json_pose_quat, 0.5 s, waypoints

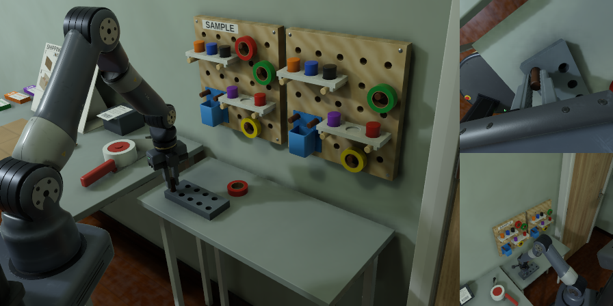R 493 -137 54, 1 0 -100, 69 -72 1, 15. Camera -618 -588 793, 85 20 -48, 19 -98 -8
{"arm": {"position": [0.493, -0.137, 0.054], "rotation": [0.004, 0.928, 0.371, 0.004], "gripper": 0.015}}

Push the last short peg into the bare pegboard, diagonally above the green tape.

{"arm": {"position": [0.492, -0.144, 0.084], "rotation": [0.013, 0.927, 0.375, 0.004], "gripper": 0.000}}
